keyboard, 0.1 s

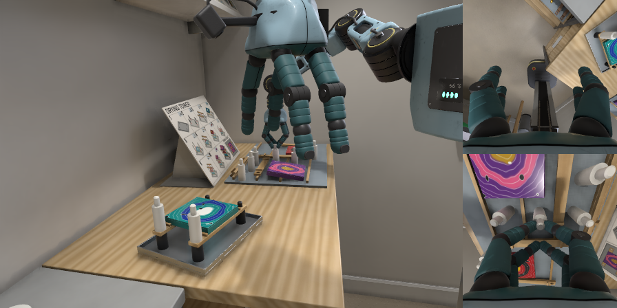R 150 283 1149, 0 100 0, -96 0 28, 6, tips 19 -10 130, 19 12 130, -19 6 128, -19 -6 128. L 56 70 341, 0 100 0, -34 0 94, 112, tips 19 66 131, 19 -66 131, -19 -66 131, -19 66 131. Base. Camera 372, -2 26 96, 100 6 0

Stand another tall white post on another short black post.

R> a6 r16 s17 x6 thumb 0 1 0 index 0 -1 0 middle 0 -2 0 ring 0 2 -1
